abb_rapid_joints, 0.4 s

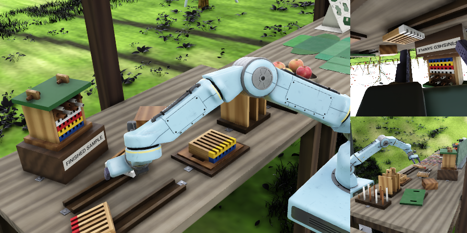R joints -51 53 21 64 -89 90 -100, 493 521 109, 62 -26 -74, 34 94 -4, 71. Torso joints 472. Base. Camera -295 1087 771, 64 -60 -47, -71 -70 -8
MoveAbsJ [-51.1,53.1,21.5,63.8,-88.9,90.0,-100.4], vmax, fine, tool0;
g_MoveTo 71.3;
Set_torso [471.6];
Set_base [0.0,0.0,0.0];

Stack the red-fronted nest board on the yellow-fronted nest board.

MoveAbsJ [-55.2,58.0,21.6,56.4,-91.8,82.8,-110.6], vmax, fine, tool0;
Set_base [0.0,-0.2,0.0];
